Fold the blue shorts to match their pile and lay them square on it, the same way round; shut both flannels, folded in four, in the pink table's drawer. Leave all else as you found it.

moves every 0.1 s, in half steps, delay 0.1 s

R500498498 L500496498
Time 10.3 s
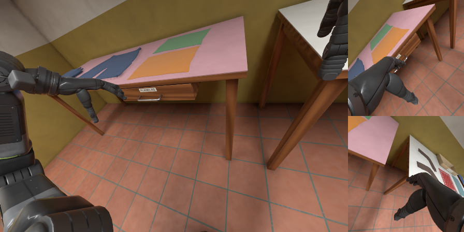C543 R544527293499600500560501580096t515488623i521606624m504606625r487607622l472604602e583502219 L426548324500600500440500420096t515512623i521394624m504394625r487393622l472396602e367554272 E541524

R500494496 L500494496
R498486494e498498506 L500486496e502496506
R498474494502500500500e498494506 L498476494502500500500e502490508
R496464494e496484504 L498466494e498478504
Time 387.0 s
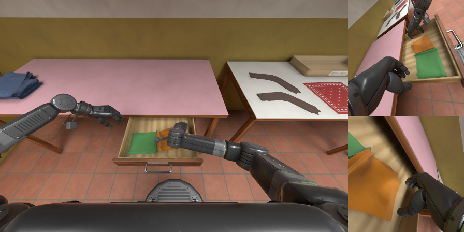C553 R512662337532594507492495600076t511502624i521592625m504592625r488592622l472594607e575613288 L419632335503600502409504459021t515471624i521435625m504435625r487435621l472433609e368573256 E500552

hold
R504490498502500502500
R508480494
R512470489504500504500
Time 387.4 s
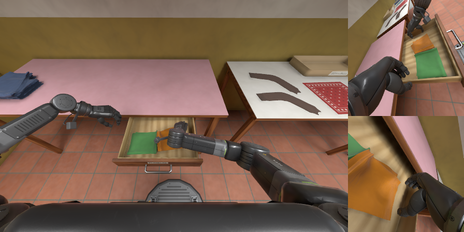C553 R512661337531595508492494600076t511502624i521592625m504592625r488592622l472594607e576613287 L419632335503600502409504459021t515471624i521435625m504435625r487435621l472433609e369573256 E500552

R513462487506500506500
R515456481510500508500
R519454477510498508500
R521460471510498510500
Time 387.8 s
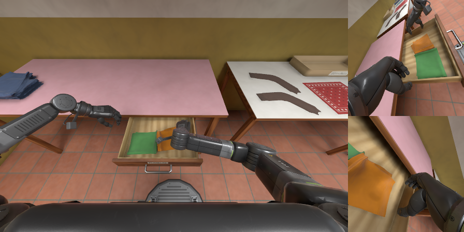C553 R515651333526595515492487599076t511502624i521592625m504592625r488592622l472594607e582612286 L419632335503600502409504459021t515471624i521435625m504435625r487435621l472433609e369573256 E500552

R523466471510498510500
R524472467510496510500e545492478
R526474463512496509500e549490476
R528476457513496511500
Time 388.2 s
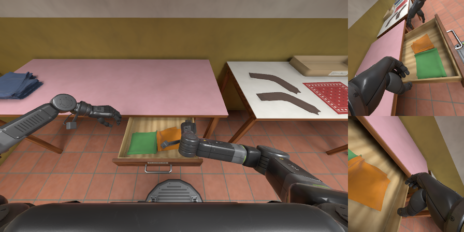C553 R520646327518596523491479597076t511502624i521592625m504592625r488592622l472594607e591611282 L419632335503600502409504459021t515471624i521435625m504435625r487435621l472433609e368573256 E500552

R530478455511496512500
R532482450510496510500
R532486448512496509500
R530488451510496510500
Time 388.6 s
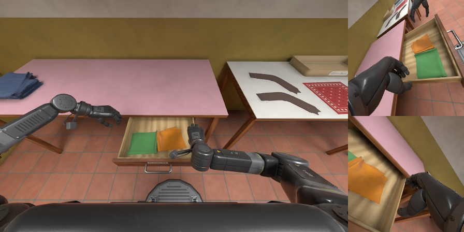C553 R525643319511595530490471595076t511502624i521592625m504592625r488592622l472594607e602610274 L419632335503600502409504459021t515471624i521435625m504435625r487435621l472433609e368573256 E500552

R528492455508496510500
R522496465506496508500
R517498475504498504500e525486479
R509500488502500502500e512492493
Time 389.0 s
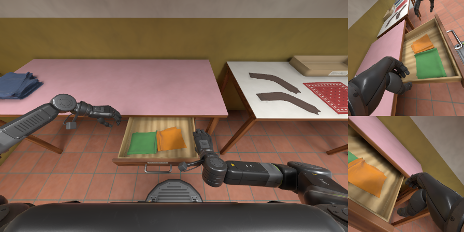C553 R530642312505594534489466594076t511502624i521592625m504592625r488592622l472594607e609607267 L419632335503600502409504459021t515471624i521435625m504435625r487435621l472433609e368573256 E500552

R504500496
hold
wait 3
R502500502
R504502504
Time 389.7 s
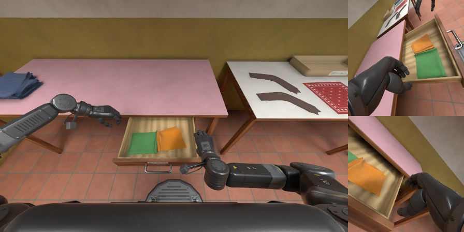C553 R530642311505594534490466594076t511502624i521592625m504592625r488592622l472594607e610607267 L419632335503600502409504459021t515471624i521435625m504435625r487435621l472433609e368573256 E500552

hold
hold
hold
R494498506500498498500t504507500i500494500m500494500r500494500l500490502
R487500515498494496500t504512500i500488500m500489500r500489500l500484502
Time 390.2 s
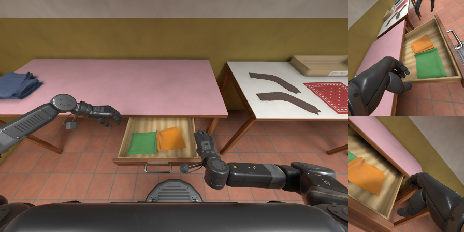C553 R530642312505594534490466594075t511502624i521592625m504592625r488592622l472594608e610606267 L419632335503600502409504459021t515471624i521435625m504435625r487435621l472433609e368573256 E500552

R477504527494492494500t503513500i500488500m500488500r500488500l500485501
R470506535490490492500t501512500i500488500m500488500r500488500l500489500
R464510544487486489500t501511500i500488500m500488500r500488500l500491500
R462514546487484489500t500510500i500489500m500489500r500489500l500496500
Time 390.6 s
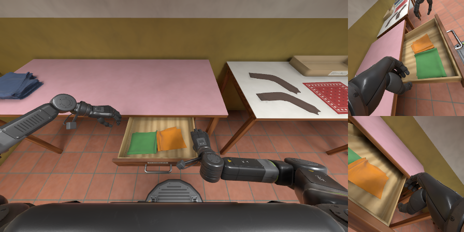C553 R525643317508595530482471594044t515517624i521576625m504576625r488577622l473575609e604608274 L419632335503600502409504459021t515471624i521435625m504435625r487435621l472433609e368573256 E500552

R462518548487484489500t500507500i500495500m500495500r500495500l500497500
R464522546487484489500t500502500i500497500m500497500r500497500e462494550
R468522546487484487500t500502500
R470524543487484487500t500504499i500496499m500498499
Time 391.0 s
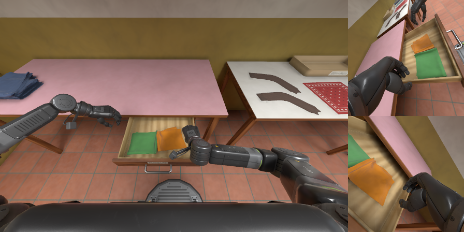C553 R516648327515596523468483593028t515525624i521568625m504568625r488568622l472570609e596607283 L419632335503600502409504459021t515471624i521435625m504435625r487435621l472433609e368573256 E500552

R472526543487482487500t500501500i500499500m500499500
R474530543485480485500t500503500i500498500m500499500
R476536543485478483500t501510498i500495499m500497500
R476540543483476481500t500499500i500501500m500500501
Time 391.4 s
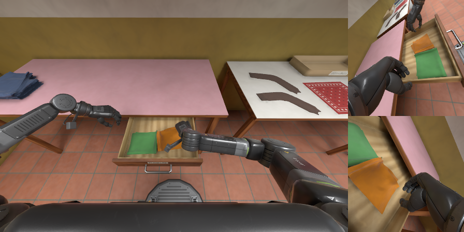C553 R511653334522596517456495590023t515528624i521565625m504567625r488568622l472570609e588605291 L419632335503600502409504459021t515471624i521435625m504435625r487435621l472433609e368573256 E500552

R478544539483476481500t500496501m500501500
R482546533485476483500e459486532
R489546523489484488500m500501500e469494519
R495542514496492494500e478502509
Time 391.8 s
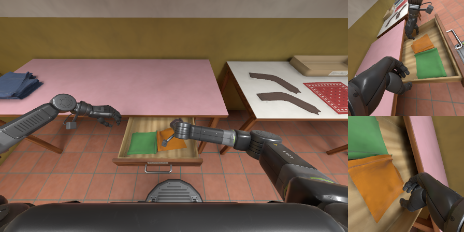C553 R507663341533594511442511581025t515527624i521567625m504567625r488568622l472570609e580603296 L419632335503600502409504459021t515471624i521435625m504435625r487435621l472433609e369573255 E500552

R500536504498496498500
R500524500
hold
R500502500
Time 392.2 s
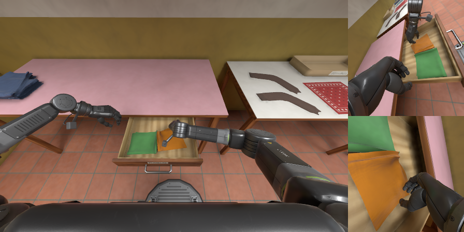C553 R506670343534593510440513579026t515526624i521567625m504568625r488568622l472570609e578604296 L419632335503600502409504459021t515471624i521435625m504435625r487435621l472433609e368573256 E500552

R502498500
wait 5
R502496498
hold
hold
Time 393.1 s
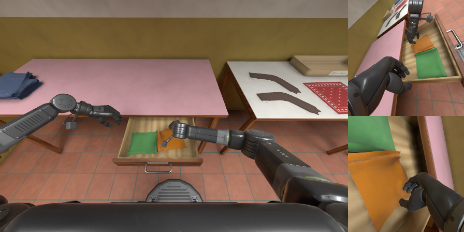C553 R506669343534593511441513579026t515526624i521567625m504568625r488568622l472570609e578604296 L419632335503600502409504459021t515471624i521435625m504435625r487435621l472433609e369573255 E500552

hold
R500500498
R502502498
R502506498
R502508500
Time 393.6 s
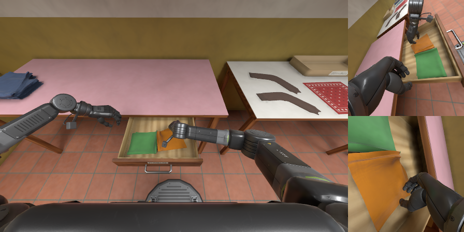C553 R506670343534593511441513579026t515526624i521567625m504568625r488568622l472570609e578604296 L419632335503600502409504459021t515471624i521435625m504435625r487435621l472433609e369573256 E500552

R502508500
R502506500
hold
R502502498
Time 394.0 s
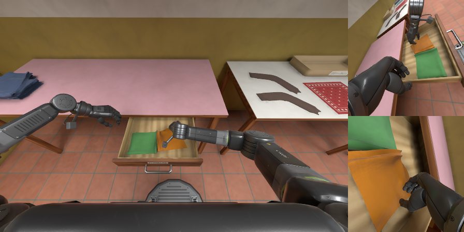C553 R506672343534593511440513579026t515526624i521567625m504568625r488568622l472570609e578605295 L419632335503600502409504459021t515471624i521435625m504435625r487435621l472433609e369573256 E500552

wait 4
R504502498
R506500496
R510500494i500501501
R512500493
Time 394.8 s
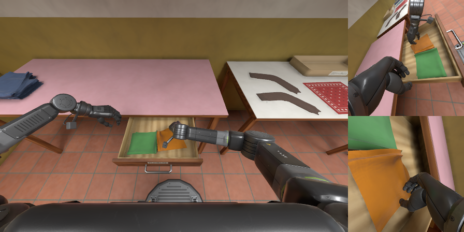C553 R507672342534593511440513579026t515526624i521567625m504568625r488568622l472570609e579605295 L419632335503600502409504459021t515471624i521435625m504435625r487435621l472433609e369573256 E500552

R512500491
R514500489i501500500
R514500489
R516500489
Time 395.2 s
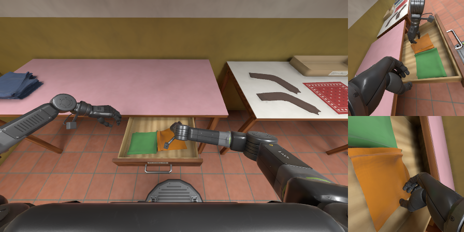C553 R509672341534593511440513579027t515526624i521568626m504568625r488568622l472570609e581605294 L419632335503600502409504459021t515471624i521435625m504435625r487435621l472433609e369573256 E500552

R514498489
R514498489
R514498489
R514498491
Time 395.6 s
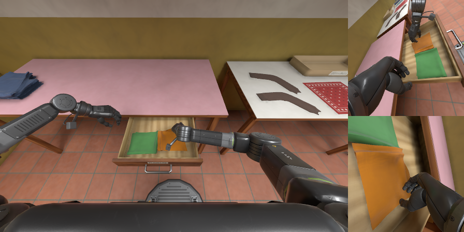C553 R511671339534593511440513579027t515526624i522568626m504568625r488568622l472570609e584605293 L419632335503600502409504459021t515471624i521435625m504435625r487435621l472433609e368573256 E500552

R512498491i499499499
R510498492
R508498494
R506498498
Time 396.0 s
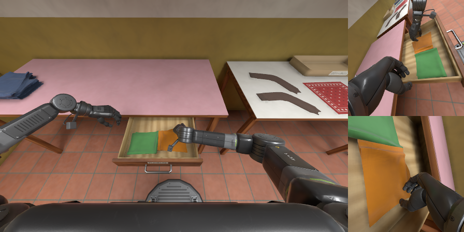C553 R513671338534593511440513579026t515526624i521567625m504568625r488568622l472570609e586605292 L419632335503600502409504459021t515471624i521435625m504435625r487435621l472433609e368573256 E500552

hold
Ri500501501
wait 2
R502494498502500500500
R500488498504500502500
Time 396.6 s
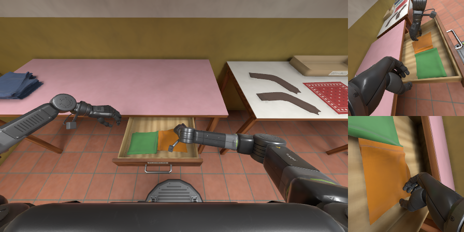C553 R514671338534593511441513579026t515526624i521567626m504568625r488568622l472570609e586605292 L419632335503600502409504459021t515471624i521435625m504435625r487435621l472433609e368573256 E500552

R502482500504500504500
R502478502506498504500
R502482506508496504500
R502488508508494504500
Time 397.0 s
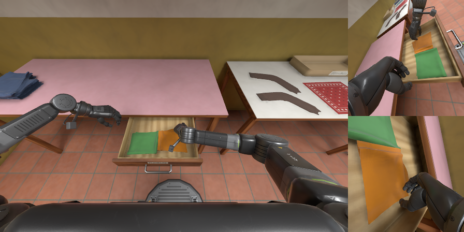C553 R513668338532594514440509579027t515526624i521567626m504568625r488568622l472570609e588604291 L419632335503600502409504459021t515471624i521435625m504435625r487435621l472433609e368573256 E500552

R503492512506490506500
R503494516506488506500
R503496520506486506500
R503498524506486504500
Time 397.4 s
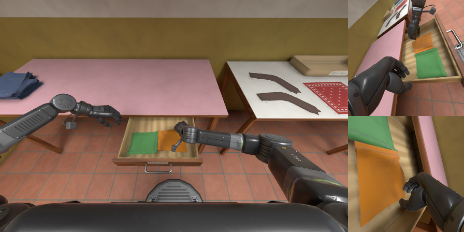C553 R513667341528594521434503575027t515526624i521567626m504568625r488568622l472570609e591603291 L419632335503600502409504459021t515471624i521435625m504435625r487435621l472433609e368573256 E500552

R503498526504488504500
R501498526504490504500
R503498522504492504500
R503500516
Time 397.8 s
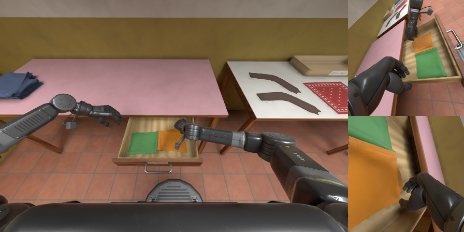C553 R513667347523594526428499569027t515526624i521567626m504568625r488568622l472570609e591601292 L419632335503600502409504459021t515471624i521435625m504435625r487435621l472433609e368573255 E500552

R502500508502498502500
R500498502
hold
hold
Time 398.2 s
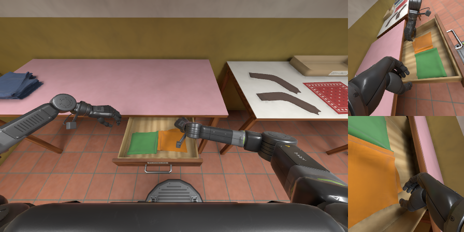C553 R513667348522594527427497568027t515526624i521567626m504568625r488568622l472570609e592601292 L419632335503600502409504459021t515471624i521435625m504435625r487435621l472433609e368573255 E500552

hold
R502500500t500498500i500502500m500502500r500502500l500502500
R502502500
R502506502498502500500t500498500m500502500r500502500
R502506502498504500500
R502508504500506500500
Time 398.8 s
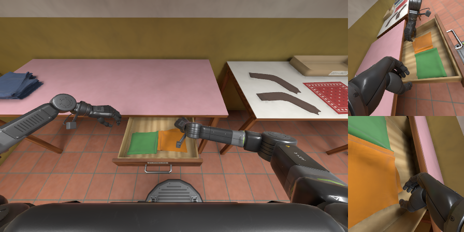C553 R513668349522594526428498569030t515524624i521569626m504570625r488570622l473572609e591601292 L419632335503600502409504459021t515471624i521435625m504435625r487435621l472433609e368573255 E500552

R502510504500506500500
R502512502500506500500
R502510500500506500500
R502510500
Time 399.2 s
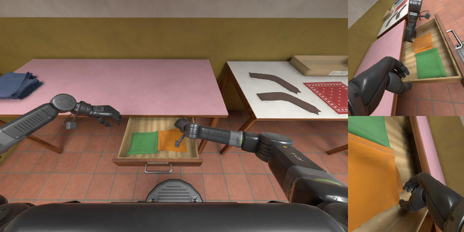C553 R513670349523594525431498572031t515524624i521569626m504570625r488570622l473572609e589603291 L419632335503600502409504459021t515471624i521435625m504435625r487435621l472433609e368573255 E500552

R502508500
R502506498
hold
hold
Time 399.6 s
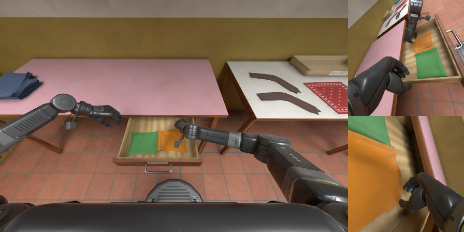C553 R513672349524594525431498573031t515524624i521569626m504570625r488570622l473572609e589604291 L419632335503600502409504459021t515471624i521435625m504435625r487435621l472433609e368573255 E500552

hold
R502502500
R502506500
R502508500
R502508500
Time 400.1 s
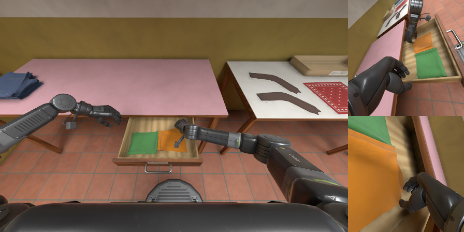C553 R513673350524594525431498573031t515524624i521569626m504570625r488570622l473572609e588604291 L419632335503600502409504459021t515471624i521435625m504435625r487435621l472433609e368573256 E500552

R502508500
Ri501502500
R504504498i501503500
hold
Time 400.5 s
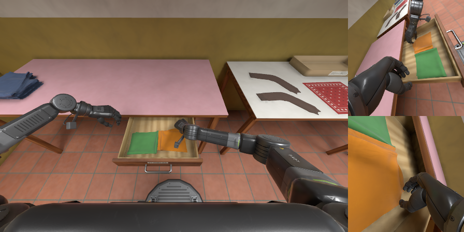C553 R513673350523594525431498573031t515524624i521568625m504570625r488570622l473572609e588605291 L419632335503600502409504459021t515471624i521435625m504435625r487435621l472433609e368573256 E500552

Ri501503500
Ri501503501
hold
Ri501503501
hold
Ri500504501
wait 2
R502506498
R504506498500500502500
R504506498502500502500
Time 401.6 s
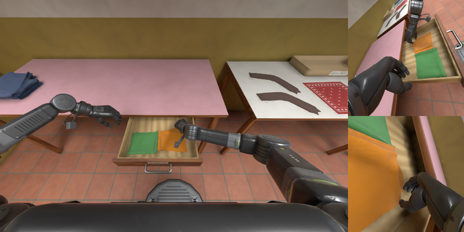C553 R513673350523594526431497573031t515524624i521569625m504570625r488570622l473572609e588605291 L419632335503600502409504459021t515471624i521435625m504435625r487435621l472433609e368573256 E500552

R504506498502500502500i501504501
R504506498502500502500t501499500
Ri501503500
hold
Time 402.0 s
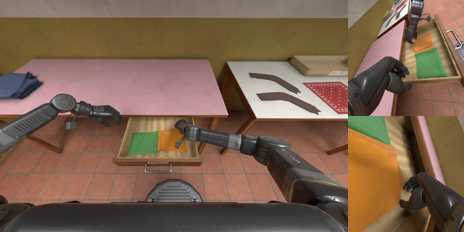C553 R513673350521594527431495573032t514524624i521572625m504570625r488570622l473572609e589605290 L419632335503600502409504459021t515471624i521435625m504435625r487435621l472433609e368573256 E500552

R502504498
Ri500501500
hold
Ri500499500
Rt502499501
hold
R504506498t501505500i500495500m500494500r500494500l500495500
R506506500t501510500i500489500m500489500r500489500l500489500
R508506500500498500500t501508498i500496499m500498499r500495500l500495500
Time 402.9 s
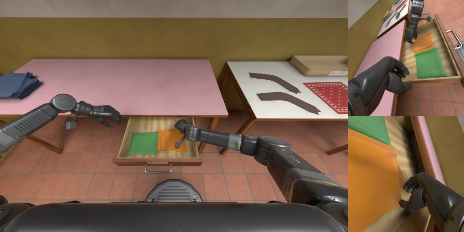C553 R513673350521594527431494572020t514529625i521566626m504562626r488563622l472565610e589605290 L419632335503600502409504459021t515471624i521435625m504435625r487435621l472433609e368573256 E500552

R508506500498496500500t503522493i499489497m500495498r500496500l500496500
R508506500498496498500t504533486i499482494m500492497r500497500l500497500
R508504500t504531486i499481494m501490497
R508504500500498498500t503518491r500497500
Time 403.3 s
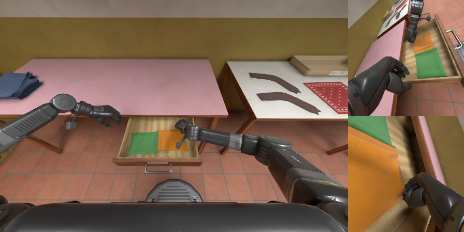C553 R514673350521594527430495571000t516551617i521558623m504556623r488560622l472562610e590605290 L419632335503600502409504459021t515471624i521435625m504435625r487435621l472433609e368573256 E500552

R510504500500496500500t503513493m500496499r500497500l500497500
R510504502t502510495i500488496m500497499r500497500l500497500
R510506502500498498500t502507498i500490497m500498500r500497500l500497500
R508506500498498498500t501503500i500492498m500499500l500498500
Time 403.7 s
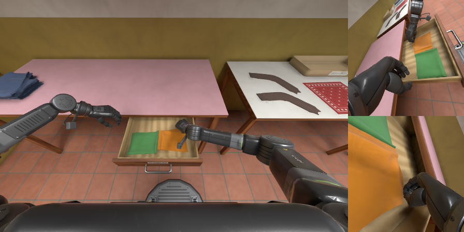C553 R514673351520594528428495569000t516551618i521558624m504555623r488556622l472558610e591604290 L419632335503600502409504459021t515471624i521435625m504435625r487435621l472433609e368573256 E500552

Rt501500501i500494499m500500501r500498500l500498500
Rt499484505i500502501m500504502r500504500l500504500
R502500500500500500500i500502501
hold
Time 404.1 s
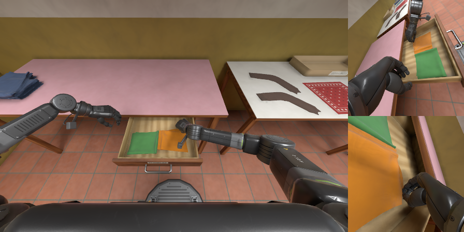C553 R514673351520594528427495569003t515540623i521558625m504558625r488558622l472560610e591604290 L419632335503600502409504459021t515471624i521435625m504435625r487435621l472433609e368573256 E500552

R502500500t500495502i500502502
Ri500502501
hold
Ri500503501
R502496500
R502488500
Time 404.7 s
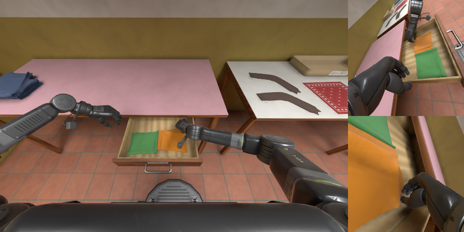C553 R514673351520594528427495569009t515534625i521558626m504559625r488559622l472562610e591604290 L419632335503600502409504459021t515471624i521435625m504435625r487435621l472433609e368573256 E500552

R502480500
R502474500i500500499
R502480498i500499499
Ri500499499
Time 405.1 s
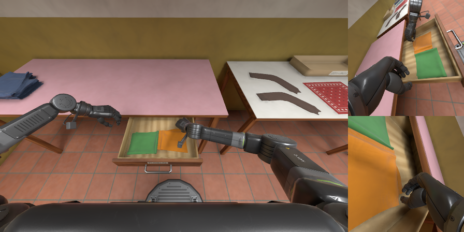C553 R514669350520594528428495569010t515534625i521560626m504559625r488559622l472562610e592602291 L419632335503600502409504459021t515471624i521435625m504435625r487435621l472433609e368573255 E500552

R502496498i500499500
hold
hold
R502498498500504500500t500497500i500502500m500503500r500503500l500503500
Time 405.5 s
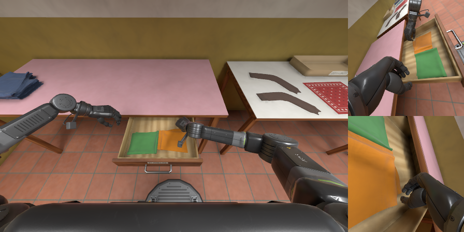C553 R514669350520594528428495569010t515534625i521559626m504559625r488560622l472562610e592602291 L419632335503600502409504459021t515471624i521435625m504435625r487435621l472433609e368573255 E500552

R502498498500506500500t500492500i500508500m500509500r500508500l500508500
R500496494500512500500t500487500i500513500m500514500r500512500l500512500
R500496492500516500500t500484500i500516500m500515500r500515500l499515500
R500494492500520500500m500511500l500511499
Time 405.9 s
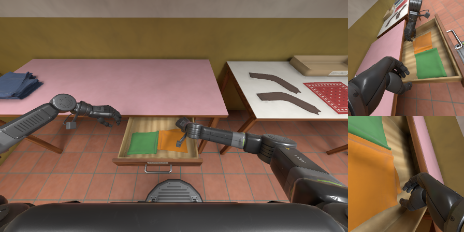C553 R514668350522594526433495574035t515522625i521572626m504573625r488572622l472575610e591604290 L419632335503600502409504459021t515471624i521435625m504435625r487435621l472433609e368573255 E500552

R500494492498522500500r500507500
R500494490498522500500l501502500
R502496490498522498500
R502494490500522498500
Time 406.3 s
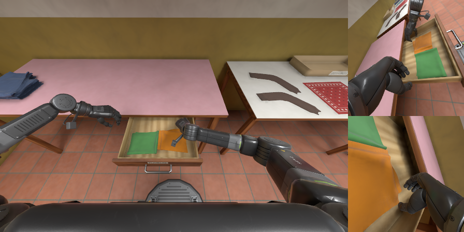C553 R515668348526594521445497583048t515516625i521578626m504578625r488579622l473581609e588607289 L419632335503600502409504459021t515471624i521435625m504435625r487435621l472433609e368573255 E500552

R502494490500522498500
R502494490500522500500e482508503
R500496492500518500500
R502496494498514500500
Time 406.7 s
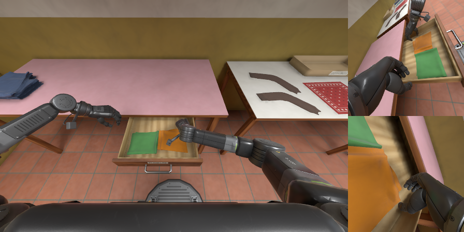C553 R515667346530594517458497591048t515515625i521578626m504578625r488579622l473581610e585608289 L419632335503600502409504459021t515471624i521435625m504435625r487435621l472433609e368573256 E500552

R502498496498510500500
hold
hold
hold
